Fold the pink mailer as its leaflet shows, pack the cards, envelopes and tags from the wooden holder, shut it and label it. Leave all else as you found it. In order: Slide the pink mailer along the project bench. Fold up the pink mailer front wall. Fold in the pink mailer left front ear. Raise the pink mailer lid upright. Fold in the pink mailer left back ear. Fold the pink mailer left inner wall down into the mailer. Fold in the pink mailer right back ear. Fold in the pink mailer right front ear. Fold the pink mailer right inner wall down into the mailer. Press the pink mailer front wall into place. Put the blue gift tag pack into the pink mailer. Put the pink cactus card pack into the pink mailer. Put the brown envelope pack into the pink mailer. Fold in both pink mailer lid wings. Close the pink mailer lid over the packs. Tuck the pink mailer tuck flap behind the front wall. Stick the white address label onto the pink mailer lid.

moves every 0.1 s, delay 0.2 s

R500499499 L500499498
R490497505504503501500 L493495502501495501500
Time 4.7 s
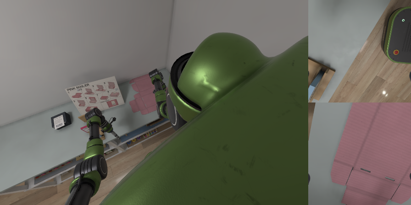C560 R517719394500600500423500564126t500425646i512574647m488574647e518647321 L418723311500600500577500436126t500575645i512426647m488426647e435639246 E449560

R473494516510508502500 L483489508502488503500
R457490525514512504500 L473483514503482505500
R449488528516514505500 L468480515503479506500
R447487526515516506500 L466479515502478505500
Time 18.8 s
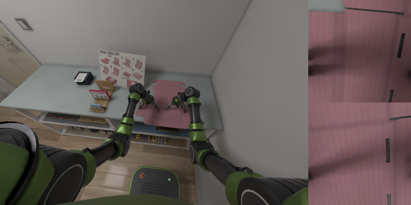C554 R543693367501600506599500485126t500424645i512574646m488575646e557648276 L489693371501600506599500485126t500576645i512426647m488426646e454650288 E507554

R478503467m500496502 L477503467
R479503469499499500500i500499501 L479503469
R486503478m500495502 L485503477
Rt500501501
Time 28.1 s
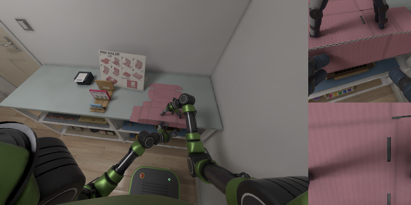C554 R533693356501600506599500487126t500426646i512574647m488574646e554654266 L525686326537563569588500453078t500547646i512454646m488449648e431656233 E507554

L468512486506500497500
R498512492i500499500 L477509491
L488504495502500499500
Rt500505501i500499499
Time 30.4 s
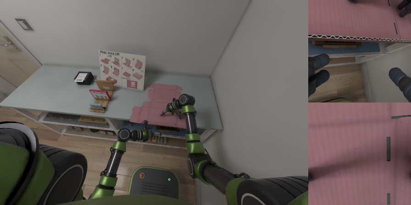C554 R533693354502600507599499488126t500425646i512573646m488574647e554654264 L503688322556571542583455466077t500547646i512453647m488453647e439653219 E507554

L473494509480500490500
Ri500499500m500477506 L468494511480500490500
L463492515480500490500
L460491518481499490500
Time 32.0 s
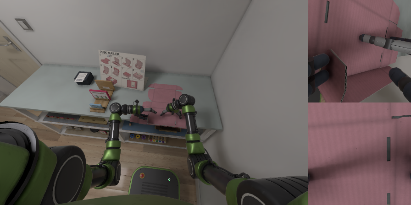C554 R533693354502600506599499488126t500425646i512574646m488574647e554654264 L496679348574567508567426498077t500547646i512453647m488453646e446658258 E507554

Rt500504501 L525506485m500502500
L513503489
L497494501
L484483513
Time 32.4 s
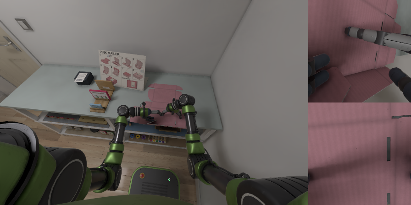C554 R533693354502600506599499488126t500425645i512574646m488574647e554654264 L506681344574567508568426498077t500547646i512454647m488453646e446658255 E507554

L479468518
L482458515
L489466509
Rt500503502
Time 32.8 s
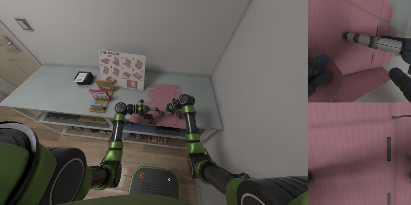C554 R533693354502600506599499488126t500425645i512574646m488574647e554654264 L502674348574567508567426498076t500547646i512454647m488454646e446658257 E507554

hold
hold
hold
hold
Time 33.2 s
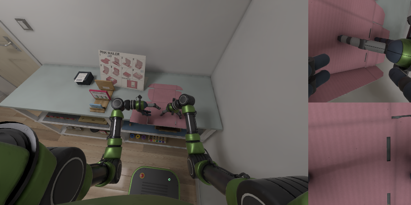C554 R533693354502600506599499488126t500425646i512574646m488574647e554654264 L500668350574567508567426498076t500547646i512454647m488454646e446658261 E507554

hold
L500499499
hold
Rt500504501i500498500m500482504 Lt500502500i500498500m500498500
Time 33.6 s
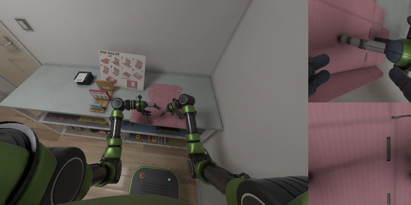C554 R533693354502600506599499488126t500425646i512574646m488574647e554654264 L500668350574567508567426498076t500547646i512454647m488454646e446658261 E507554

R500506495t500511500i500489500m500486501 L502494500500498503500t500510500i500490500m500489500
R502498496t500512500i500488500m500487500 L505487500499495507500t500518500i500482500m500481500
R506489499498501502500t500513501i500488500m500486501 L509485499498492512500t500518500i500482500m500481500
R510482503498504503500t500513500i500487500m500486501 L513490497497490515500
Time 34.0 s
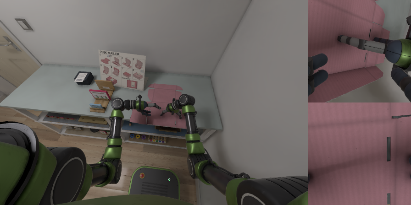C554 R533693354502600506599499488126t500425645i512571647m488574646e554654264 L500667350573567508568427498082t500550646i512451647m488451647e446658260 E507554

R514480508496508505500t500508501i500498501m500496501 L517497495497489517500
R516485513494512507500t500517501i500487501m500487501 L519501494497488518500
R517490517492515508500t500504500i500496500m500495500 L520503494497488518500
R517493519491517509500t500501499i500497499 L521506493497488518500
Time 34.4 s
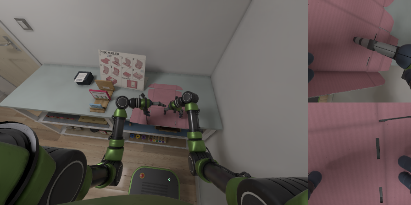C554 R537688355498600502598503482099t500442646i512558647m488559647e555653265 L504664349558580514580441510118t500568646i512433647m488433647e447658259 E507554

R518494520491518509500 L522509493497488518500
R517495520491518509500i500501500 L522512493497488518500
R517495520491518509500 L520515494497488518500
R517495520490518509500 L517519496497488518500
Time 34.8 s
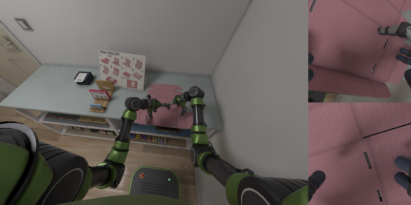C554 R542686360488599494593509465089t500446646i512553647m488553647e558650273 L510666347539590517588458522118t500568646i512433647m488432647e449658258 E507554

R517494520490517509500 L513525499497488519500
R518495520491517509500 L508530503497488519500
R517495520491518509500 L501535506497489518500
R517495519491518509500 L495538509498490517500
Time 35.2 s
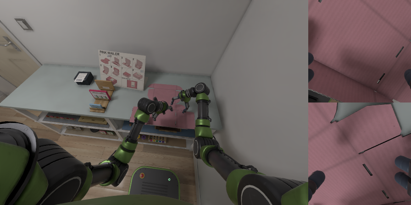C554 R548684368473595485581514442090t500446645i512553647m488553647e562646281 L516674346513598517591482538118t500568646i512433647m488432647e452658261 E507554

R517495519491518509500 L492538508498493514500
R517495519491518509500 L493535507499496509500
R517495519491518508500 L495528503500498504500
R516495519490518508500 L497520501
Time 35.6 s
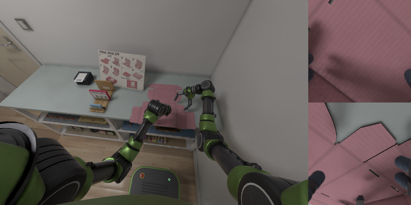C554 R554683375459590482565515425090t500446645i512553647m488553647e567641287 L515687349492599515588500548118t500568646i512433647m488432647e456657264 E507554

R517494519491518509500 L499512499
R516495519491518509500 L499506499500500500500
R517495519491517509500 L499506499500500500500m500501500
R517496520490517509500 L499505498502500500500
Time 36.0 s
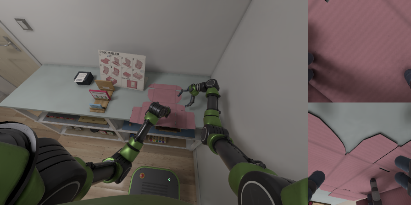C554 R560681382446582483545511412090t500446645i512553647m488553647e572636293 L514693350490598515587502549118t500568646i512433647m488432646e456657264 E507554

R517495520490518509500 L498504497506500500500
R517495519491518509500 L498503496510500499500t500501499m500502501
R513495516493516507500 L498502495514500498500
R510496512494512505500 L498501494517500497500m500503502
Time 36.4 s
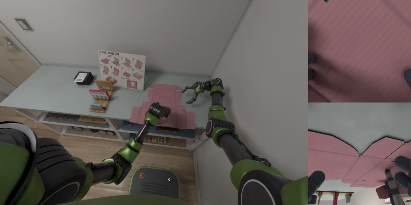C554 R565679389434573486525504403090t500446645i512553647m488553647e577629298 L514693350489598518587500549119t500568646i512433647m488431645e455657263 E507554

R505497507496507503500 L497501494518500496500t500501500
L497501494519500496500t500501500m500504502
R500499501 L497502494519500496500m500504502
L497502494519500496500m500504502
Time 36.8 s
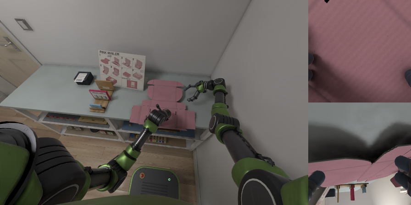C554 R569678393427568490512498401090t500446645i512553647m488553647e581625302 L514691349491593536587490548119t500569645i512433647m488431646e451658256 E507554

L498503495514500497500m500505502
L498504497509501497500
hold
hold
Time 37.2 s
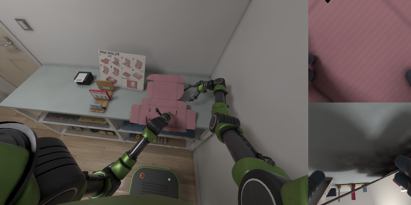C554 R569678394427568491511498401090t500446645i512553647m488553647e581624302 L514690348493585552587479546120t500570645i512433647m488432647e445659248 E507554

Lt500499501
Lm500505502
hold
Lt500498501
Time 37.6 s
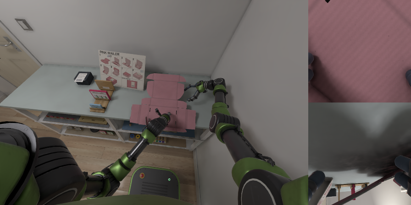C554 R569678394427568491511498401090t500446645i512553647m488553647e581624302 L514690348493584554587478545120t500570645i512433647m488432647e444659247 E507554

R499500500
Lt500499500m500505501
Lt500496501i500502500
Lt500491502i500506501m500508502
Lt500488503i500508502m500510503
R499499500 Lt500491502i500505501m500508502
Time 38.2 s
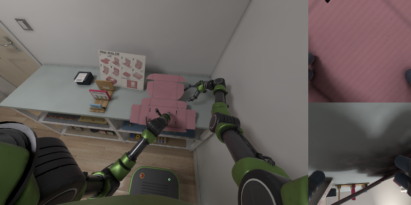C554 R569678394427568491511498401090t500446645i512553647m488553647e581624302 L514690348493584554587478545119t500569646i512434647m488432646e444659247 E507554

R496499500 Lt500498500i500499500m500505502
R487499502 Lt500502499i500496499m500504501
R478500502 L499506501500500498500t500504499m500503501
R474500502501500500500 L499507501499500498500t500504499i500497499
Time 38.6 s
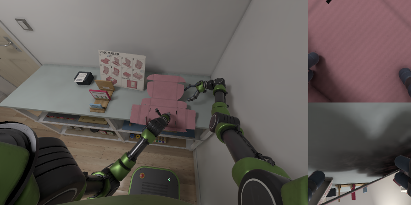C554 R568678394427568491511498401090t500446645i512553647m488553647e581624303 L514690348493584554587478545109t500561647i512439648m488432646e444659247 E507554

R478499500502500500500 L499507502496500499500t500504499i500497499
R485498497503500501500 L499508503492500500500m500503501
R492497494504500502500 L499509504487500500500
R496497492505499502500 L499510505484500500500t500502500m500502501
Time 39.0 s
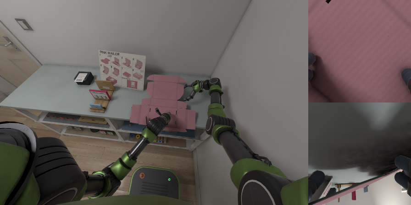C554 R562678395427568491511499401090t500446645i512553647m488553647e577627301 L514690348493585552587479546114t500565646i512435647m488432646e445659248 E507554

R498497491506499502500t500501500 L499510505482500500500
R499497491507499502500 L499511504482500501500
R499497491506499502500 L499511504482500501500i500499500
R499496491506499503500 L499511503482500502500
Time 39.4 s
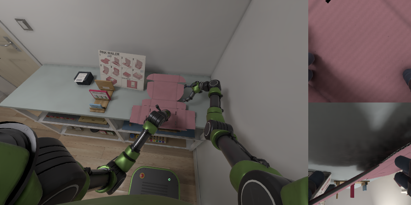C554 R559677393426567495512506401091t500445645i512553647m488553647e576632297 L514691349491594534587491549116t500566646i512434647m488431645e450658254 E507554

R499496493506499502500 L499511503483500502500
R499497495 L499509501488500501500m500502501
hold
Lt500502499i500499500m500500501
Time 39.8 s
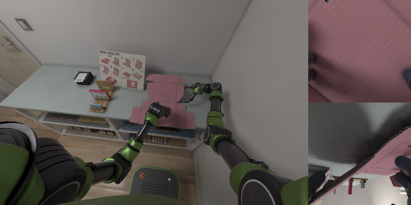C554 R559676390424565499513513402090t500446645i512553647m488553647e575636292 L514693350490598514587502549116t500566646i512433647m488432646e456657264 E507554

Rt500500501 Lt500502499
Lm500499500
R499501496502499501500t500494501i500506500m500505500 L499508498t500503500
R500507485506498503500t500484500i500514500m500514500
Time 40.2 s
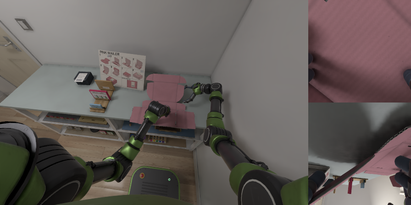C554 R559676390424565500513514402090t500446646i512553647m488553647e575637291 L514693350491599512587502549117t500567645i512432647m488433647e457657265 E507554

R500513474510496504500t500482499
R499516466514495505500t500486498 Lt500504499
R496513463517495505500t500493498
R493507462518495505500t500498499
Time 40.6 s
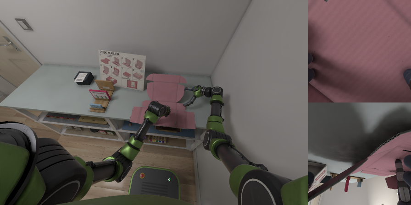C554 R559679384422563502515521403120t500428645i512565647m488566647e575640287 L514693350491599512587502549118t500567646i512432647m488433647e457657265 E507554

R489502462519496505500t500502501
R486500464519496505500t500504502 Lt500503499
R485502468519496505500t500506502
R486505475518495505500t500507502
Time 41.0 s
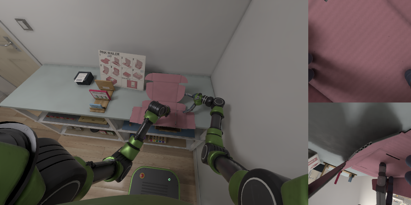C554 R557681372418557511518542411126t500424644i512567647m488567647e572649273 L514693350491599512587502549119t500569645i512432647m488433646e457657265 E507554

R487508481515495505500t500507502
R491512489510496504500t500506501
R494514494505498502500t500504501 Lt500502500
Rt500505501i500499500m500497500
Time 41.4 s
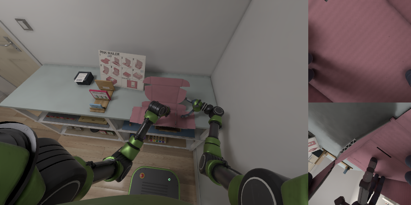C554 R552682364415549518519561423119t500429645i512565647m488567647e568653263 L514693351491599512587502549120t500569645i512432647m488433646e457657266 E507554

Rt500508502i500499500m500494501 Lt500501500
R495511501t500506502i500503500m500496501
Rt500506501i500503500m500496500 Lt500499500
Rt500503500 Lm500499501
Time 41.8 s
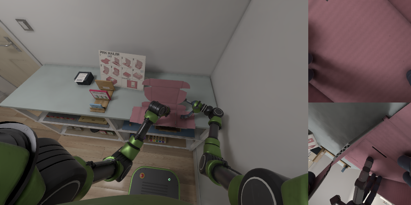C554 R552683364414549517520561423109t500433646i512555648m488563647e568653264 L514693351490599512587502550121t500571645i512432647m488432646e457657267 E507554

Rt500502500i500507500m500500499 L499503499499501502500t500493501i500506500m500506501
Rt500501500 L499491500499502501500t500486501i500512500m500513500
Rt500501500i500508499 L499479504501504500500i500512500m500512500
Rm500501500 L498471511503508497500t500487501i500511500m500511500
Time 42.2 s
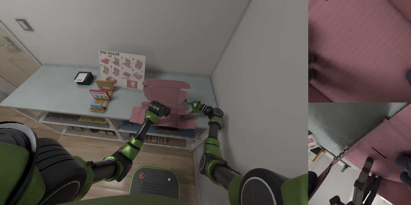C554 R552684363414549517519561423105t500435646i512554648m488561647e568653263 L514693351490599512587503549118t500569645i512436647m488433647e457657266 E507554

Rt500501500i500509499m500501500 L496471517506512494500t500489500i500511500m500512500
L491475520507516492500i500506501m500507501
L486479521508518491500t500500499i500501500m500501500
Rt500500501 L481482521509518491500t500499500i500501500m500501500
